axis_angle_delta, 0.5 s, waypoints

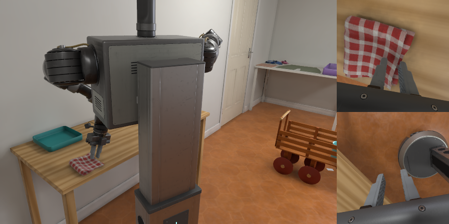R 284 -318 163, 0 7 -100, -100 4 0, 30. L 382 126 34, 0 27 -96, 29 -92 -26, 23. Base. Camera -717 381 692, 79 -49 -36, -52 -85 3

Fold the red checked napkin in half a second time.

right position: 0.0 0.0 0.0
left position: 0.7 -1.8 -0.2; rotation: -0.96 -0.28 0.00 11.7; gripper: 3.6
base: 0.0 0.0 0.0
